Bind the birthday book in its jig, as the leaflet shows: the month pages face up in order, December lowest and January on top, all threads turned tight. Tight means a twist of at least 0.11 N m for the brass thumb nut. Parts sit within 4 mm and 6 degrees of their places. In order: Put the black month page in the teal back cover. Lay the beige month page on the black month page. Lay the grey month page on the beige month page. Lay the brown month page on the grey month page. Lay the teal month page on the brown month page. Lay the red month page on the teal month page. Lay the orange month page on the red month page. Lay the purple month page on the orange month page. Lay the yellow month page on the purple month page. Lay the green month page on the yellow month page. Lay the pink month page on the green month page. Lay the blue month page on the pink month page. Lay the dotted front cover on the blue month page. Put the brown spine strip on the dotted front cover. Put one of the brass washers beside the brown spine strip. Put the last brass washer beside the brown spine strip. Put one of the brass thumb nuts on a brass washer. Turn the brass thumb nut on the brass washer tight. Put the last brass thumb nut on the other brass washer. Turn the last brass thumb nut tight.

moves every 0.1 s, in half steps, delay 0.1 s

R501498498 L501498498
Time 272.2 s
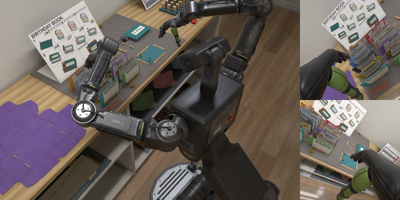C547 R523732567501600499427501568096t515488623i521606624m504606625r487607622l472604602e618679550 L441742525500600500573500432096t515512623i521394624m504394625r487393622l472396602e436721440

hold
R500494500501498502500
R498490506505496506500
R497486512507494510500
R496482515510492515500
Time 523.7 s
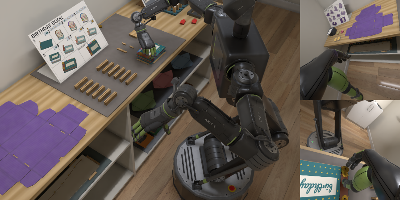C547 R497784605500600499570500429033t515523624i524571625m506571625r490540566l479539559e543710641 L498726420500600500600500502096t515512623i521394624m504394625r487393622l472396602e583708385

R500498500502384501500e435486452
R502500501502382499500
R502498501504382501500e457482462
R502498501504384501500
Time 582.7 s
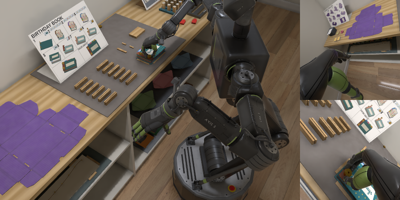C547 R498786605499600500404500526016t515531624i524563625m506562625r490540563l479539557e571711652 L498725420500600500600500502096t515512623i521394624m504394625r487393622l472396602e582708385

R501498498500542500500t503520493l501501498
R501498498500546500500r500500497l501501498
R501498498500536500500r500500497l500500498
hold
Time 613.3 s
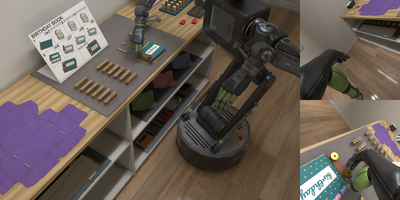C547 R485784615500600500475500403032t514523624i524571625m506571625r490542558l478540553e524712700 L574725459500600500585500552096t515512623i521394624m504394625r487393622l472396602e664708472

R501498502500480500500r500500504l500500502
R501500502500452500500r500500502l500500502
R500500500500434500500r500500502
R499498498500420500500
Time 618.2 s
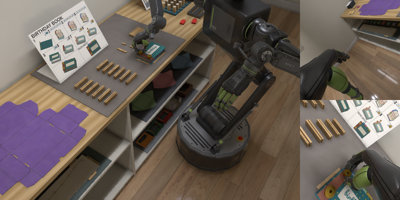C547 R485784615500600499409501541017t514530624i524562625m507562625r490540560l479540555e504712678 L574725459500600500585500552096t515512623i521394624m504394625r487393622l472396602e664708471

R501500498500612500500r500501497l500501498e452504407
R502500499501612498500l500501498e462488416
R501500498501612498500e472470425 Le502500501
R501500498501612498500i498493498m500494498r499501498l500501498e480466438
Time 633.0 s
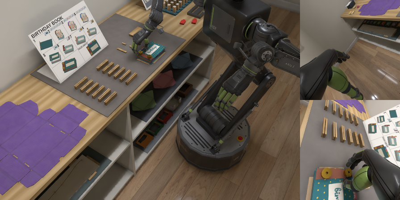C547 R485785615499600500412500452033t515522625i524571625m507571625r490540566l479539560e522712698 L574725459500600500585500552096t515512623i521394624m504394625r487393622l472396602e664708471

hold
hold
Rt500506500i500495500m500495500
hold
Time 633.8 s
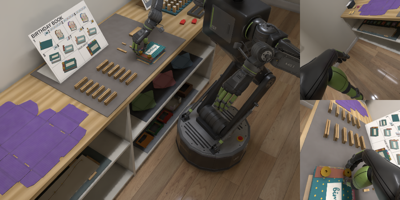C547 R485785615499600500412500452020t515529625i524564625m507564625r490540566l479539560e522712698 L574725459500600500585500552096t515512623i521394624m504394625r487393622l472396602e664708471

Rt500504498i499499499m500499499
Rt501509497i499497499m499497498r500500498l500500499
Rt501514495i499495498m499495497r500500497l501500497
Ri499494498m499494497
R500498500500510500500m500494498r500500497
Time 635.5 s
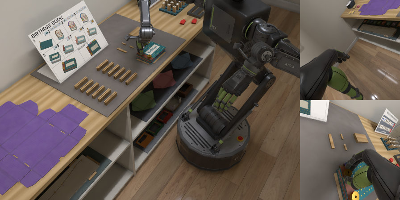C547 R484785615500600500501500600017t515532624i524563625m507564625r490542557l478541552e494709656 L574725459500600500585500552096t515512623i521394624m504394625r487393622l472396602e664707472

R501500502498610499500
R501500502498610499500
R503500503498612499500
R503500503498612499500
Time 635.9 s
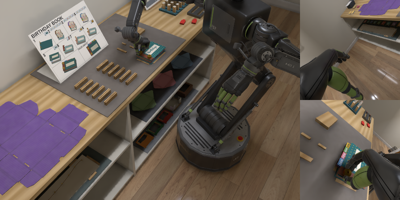C547 R484785615500600500575500566017t516531624i524563625m507563625r490542556l478542551e495711659 L574725459500600500585500552096t515512623i521394624m504394625r487393622l472396602e664708472

R503500503498610499500t500513496m499495498r500501500
R503500503498610499500
R503500503498612501500
R503500503499612502500
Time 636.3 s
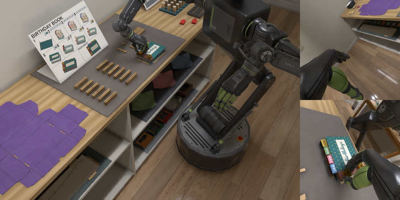C547 R484785615500600500599500488017t516530625i524562625m506563625r490543556l478542551e501713673 L574725459500600500585500552096t515512623i521394624m504394625r487393622l472396602e664707472

R503500503498610501500
R504500501498610501500
R502500501498612499500
R501500502498610501500
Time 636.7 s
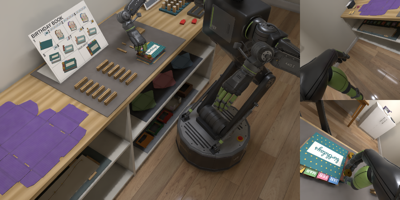C547 R484785615500600501557501418017t515531624i524562625m506563625r490543556l478542551e513713690 L574725459500600500585500552096t515512623i521394624m504394625r487393622l472396602e664707472

R501500502499598502500
R502500501499582502500
R502500501499572502500
R502500501498550499500t502511497i499496499
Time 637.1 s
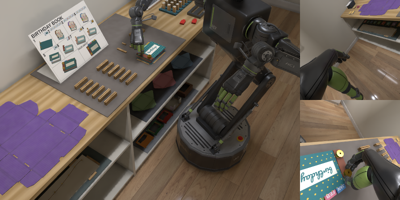C547 R485785615500600501492501400017t514531624i524562625m506564625r490543556l478542551e523712699 L574725459500600500585500552096t515512623i521394624m504394625r487393622l472396602e664707472

R500500500498522499500t502509497i499497499
R500500500500506500500t502508498i499497500m500495499
hold
hold
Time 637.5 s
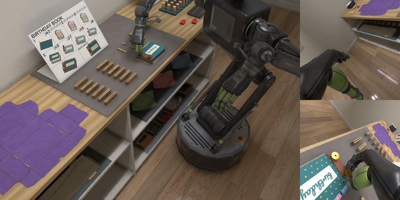C547 R485785615500600500475500403017t515531624i523563625m506564625r490543556l478542551e524712700 L574725459500600500585500552096t515512623i521394624m504394625r487393622l472396602e664707472

hold
Rt501504499i500499499m500498499
Rt500499500i500501500m500501500
Rt500498500i500503500m500503500
Rt500496500i500505500m500504500
Rt500493500i500507500m500507500r500499502l500499502
Rm500505500r500497504l501498503
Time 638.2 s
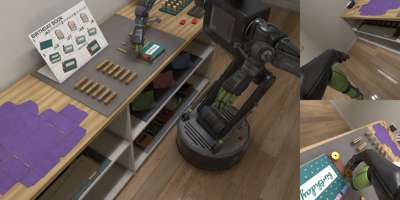C547 R485785615500600500475500403024t514527624i523566625m506567625r490543556l478542551e524712700 L574725459500600500585500552096t515512623i521394624m504394625r487393622l472396602e664708472

Rt501496500r500498506l501498506
Rt501499500r500499504l500499503
R499498502500482500500r500500502l500500502
R499500502500452500500r500500502l500500502
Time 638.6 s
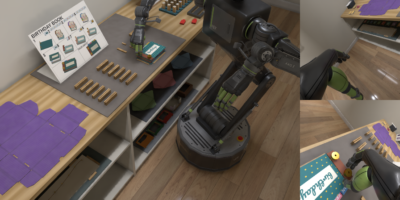C547 R485785615500600500477500403033t515523624i524571625m506571625r490541562l478540556e524712700 L574725459500600500585500552096t515512623i521394624m504394625r487393622l472396602e664707472

R500498500500434500500
R501498498500422500500r500500502
R500500500500404500500r500500502l500500502e440502447
R498500499500388500500r500500502
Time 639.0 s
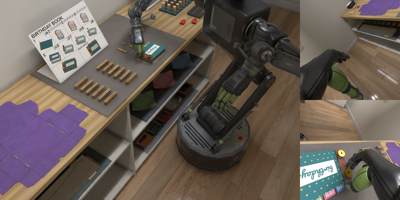C547 R485785616500600500529500404033t515523624i523571625m506571625r490541564l478540558e515713692 L574725459500600500585500552096t515512623i521394624m504394625r487393622l472396602e664707472

R499496498500384500500r500500502
R501498498502382499500l501499501e434502412
R501498498502382501500
R500498500502382501500
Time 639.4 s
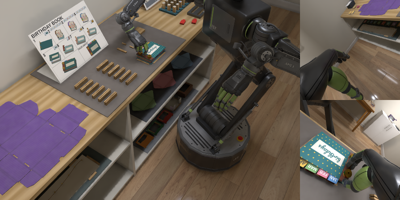C547 R484785615500600499592500461033t515523624i523571625m506571625r490540566l478539560e502713674 L574726459500600500585500552096t515512623i521394624m504394625r487393622l472396602e664708471

R502498501502382501500
R500498500501382502500e470488431
R500498500501382502500
R499498502503382503500
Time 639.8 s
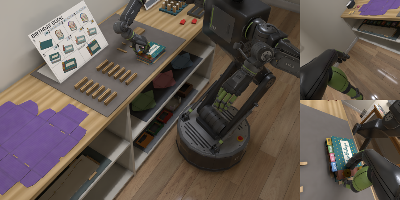C547 R484785615500600499589500546033t515523624i523571625m506571625r490540566l479539560e495712660 L574726459500600500585500552096t515512623i521394624m504394625r487393622l472396602e664708471

R499500502503382503500
R500500500501384502500
R502498501499384502500e499482496
R501498502501382502500
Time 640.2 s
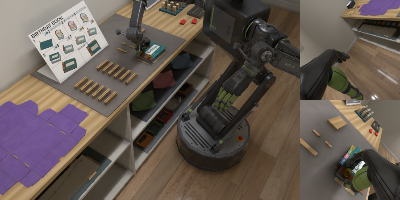C547 R484785615500600500521500598033t515523624i523571625m506571625r490540566l479539560e494709657 L574725459500600500585500552096t515512623i521394624m504394625r487393622l472396602e664708472

R501498502502384501500
R502500501502384501500
R499498502500384500500e523484557
R501498502500384500500
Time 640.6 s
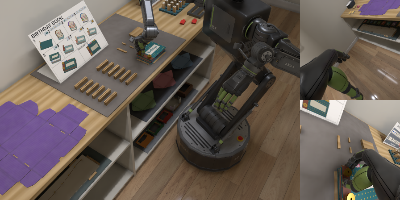C547 R485785615500600500438500578033t515523624i523571625m506571625r490540566l479539560e497706665 L574726459500600500585500552096t515512623i521394624m504394625r487393622l472396602e664708472

R503498503500384500500e556518610
R503498505500386500500
R500498506499390502500
R499498504499402502500
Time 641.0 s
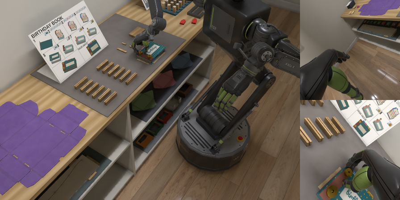C547 R485785615501600501400501503033t515523624i523571625m506571625r490540566l479539560e512709688 L574725459500600500585500552096t515512623i521394624m504394625r487393622l472396602e664708471

R499498504499442502500
hold
R498498499498498499500
hold
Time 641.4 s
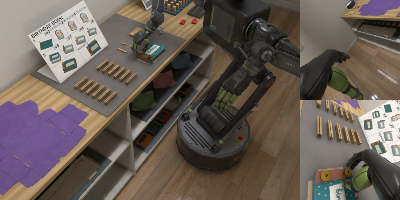C547 R485785615499600500405500468033t515523624i523571625m506571625r490540566l479539560e518711695 L574725459500600500585500552096t515512623i521394624m504394625r487393622l472396602e664708471

hold
Rt500505500i500495500m500495500
hold
R499500502i500495500m500495500
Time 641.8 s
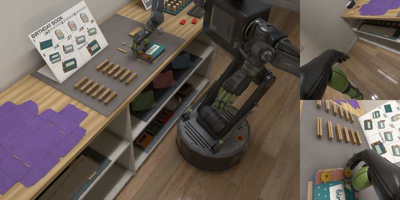C547 R485785615500600500405500468027t515526624i524567625m506568625r490540566l479539560e518711695 L574725459500600500585500552096t515512623i521394624m504394625r487393622l472396602e664708471

Rt500504500i500495500m500495500
Rt500504500i500495500m500495500
Rt500504500i500495500m500495500
Rt500501500i500499500m500500499
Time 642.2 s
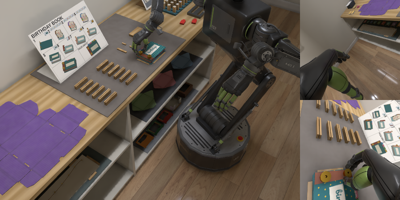C547 R485785615500600500405500468019t515529625i524563626m506564626r490540566l479539560e518711695 L574725459500600500585500552096t515512623i521394624m504394625r487393622l472396602e664708471

Rt500507498i499496499m500496498r500500499l500500499
Rt501515495i499493497m500492496r500500497l500500497
Rt502521493i498489496m500489496l501500497
R502498501500504500500t502519493r500500497
R502498501500522500500t502519494i498489497m499489496r500500497l501501497
R500498500500538500500e470504473 Le498500499
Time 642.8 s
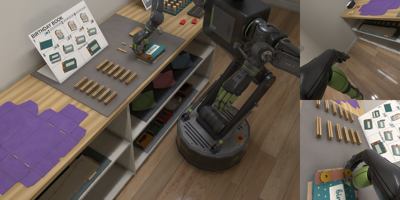C547 R485785615500600500404500471016t515532624i524562625m507563625r490540563l479539557e517710694 L574725459500600500585500552096t515512623i521394624m504394625r487393622l472396602e664708471

R501498498500544500500r500500497
R502498499500542500500t502520493r500500497l500500498
R502498499500526500500
R502498501r500501497l500500498
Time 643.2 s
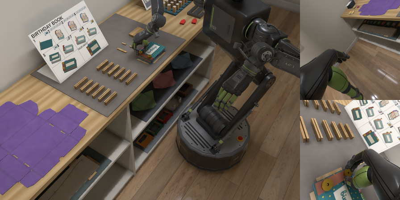C547 R485785615500600500400500501015t515531624i524562625m505562625r490540559l479540554e511711687 L574725459500600500585500552096t515512623i521394624m504394625r487393622l472396602e664708471

hold
hold
R502498501500528500500r499501499l500501499
R502498501498556499500
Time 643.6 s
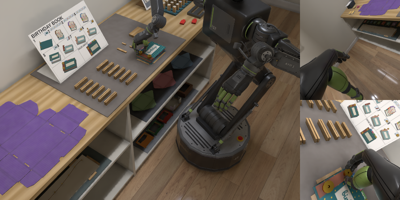C547 R485785615500600500400500505015t515532624i524562626m505562625r490541557l479540552e509711685 L574725459500600500585500552096t515512623i521394624m504394625r487393622l472396602e664708471

R501498498498566499500
R501498498500568500500r500501499l500501499
R501498498500570500500e463502435
R502498499500564500500
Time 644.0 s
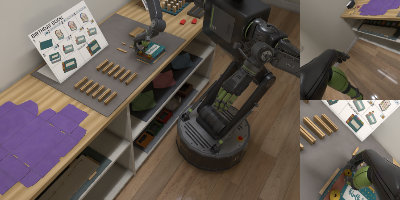C547 R485785615500600500414500552015t514532624i524562626m505562625r490542556l478541551e500712672 L574725459500600500585500552096t515512623i521394624m504394625r487393622l472396602e664708471

R502498499500540500500
hold
hold
R502498499498524499500
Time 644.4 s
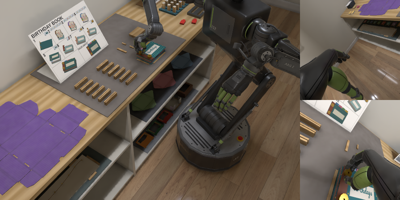C547 R485785615499600500430499571015t514532624i524562626m505562625r490542556l478541551e498712668 L573725459500600500585500552096t515512623i521394624m504394625r487393622l472396602e664708471

R502498499498546499500
R502500499501554498500e484490462
R502500499501552498500t504519494i498489496r500501500e484478462
R502498499498534499500
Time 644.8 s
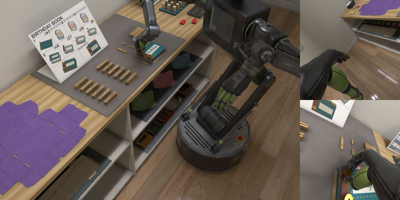C547 R484785615500600501455499589015t514532624i524562626m505563625r490542556l478541551e496711661 L573725459500600500585500552096t515512623i521394624m504394625r487393622l472396602e664708471

R502498499
hold
hold
R502500499500522500500e494486484 Le498500499
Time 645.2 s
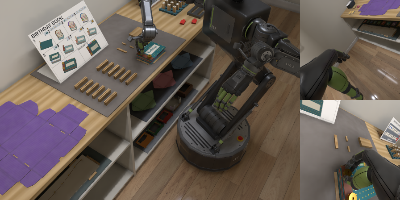C547 R484785615500600500465500594015t516532624i524563626m505562625r490543556l478541551e496711661 L574725459500600500585500552096t515512623i521394624m504394625r487393622l472396602e664708472

R502500499500546500500
R502498499498556499500
R502498501498552499500e497504489
R502498501498532499500t501518494i498487496
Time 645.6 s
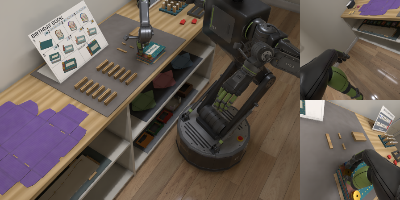C547 R484785615499600500496500600015t516532624i524563626m505562625r490543556l478541551e494710657 L574725459500600500585500552096t515512623i521394624m504394625r487393622l472396602e664708471

R502500501498512499500
hold
R502498499
R502498499500504500500
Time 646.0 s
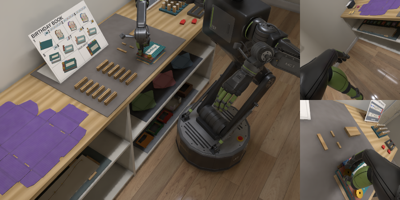C547 R484785615499600500506500600015t516532624i524562626m505562625r490543556l478541551e494710657 L574725459500600500585500552096t515512623i521394624m504394625r487393622l472396602e664708472

R502500501500522500500e497486489 Le500502500
R502500501498544499500
R502498501498554499500
R502498501498552499500
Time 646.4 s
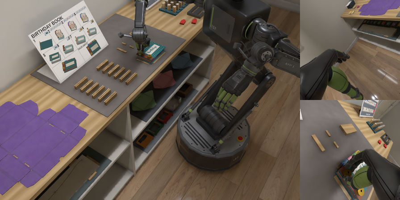C547 R484785615499600500527500596015t514532624i525562626m505562625r490543556l478541551e494709656 L574726459500600500585500552096t515512623i521394624m504394625r487393622l472396602e664708472

R502500501498534499500
hold
R504498499t506518494
hold
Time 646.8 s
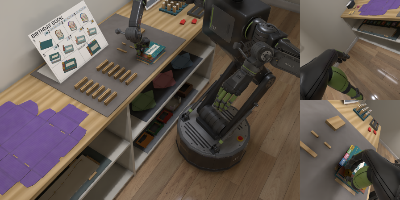C547 R484785615499600500546500589014t512532624i525561625m505562625r490543556l478541551e494710656 L574725459500600500585500552096t515512623i521394624m504394625r487393622l472396602e664708472

R504498499500504500500e499496496
R504500499500524500500e499496496
R504500499498540499500t507519493i497488495m500491496
R504498499498532499500
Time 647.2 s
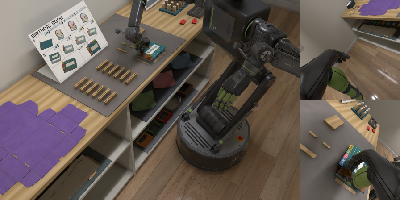C547 R484785615499600501555500583015t513532624i525561625m506562625r490543556l478541551e494709656 L574726459500600500585500552096t515512623i521394624m504394625r487393622l472396602e664708472

hold
hold
R502498499498524499500
R502498499498544499500
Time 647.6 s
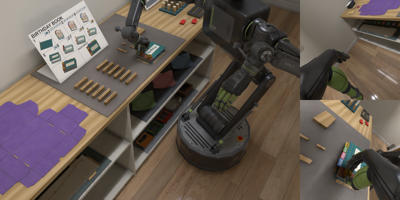C547 R484785615499600501565500576015t513532624i525562625m506562625r490543556l478541551e494710657 L574725459500600500585500552096t515512623i521394624m504394625r487393622l472396602e664708472

R502498501498532499500t509519493
R500498500498512499500
hold
hold
